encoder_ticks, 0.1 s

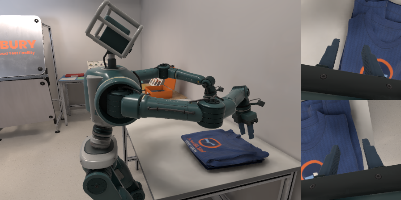R joints 86 27 -85 69 -107 82 38, 629 -179 172, 28 -5 -96, 6 -100 7, 44. L joints 97 18 -103 69 -93 72 58, 613 88 169, 28 0 -96, 7 -100 2, 44. Torso joints 423. Base. Camera 30 -895 581, 18 94 -28, 98 -19 -1
3031,2358,1083,2835,830,2983,2482,44,3148,2250,873,2838,989,2862,2705,44,423,0,0,2048

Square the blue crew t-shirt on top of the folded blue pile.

3025,2352,1081,2822,827,2974,2478,44,3141,2244,871,2825,988,2859,2698,44,422,0,0,2048
